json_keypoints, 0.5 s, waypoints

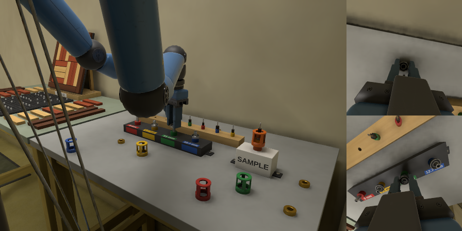R 463 -25 925, 0 0 -100, -28 -96 0, 26. L 691 169 869, 34 0 -94, 0 -100 0, 27. Base. Camera -171 -516 1203, 75 59 -30, 61 -79 0
{"right": {"points": [463.7, -25.0, 1045.1, 469.8, -2.5, 925.1, 457.1, -46.9, 925.0]}, "left": {"points": [650.0, 168.1, 981.7, 691.0, 145.4, 868.8, 690.8, 192.0, 868.9]}, "base": [0.0, 0.0, 0.000]}

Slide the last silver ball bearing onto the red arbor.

{"right": {"points": [463.6, -25.0, 1045.1, 466.1, -15.1, 925.2, 460.6, -34.3, 925.1]}, "left": {"points": [616.2, 166.6, 1023.4, 657.0, 156.1, 910.6, 657.4, 176.1, 910.7]}, "base": [0.1, 0.0, 0.000]}
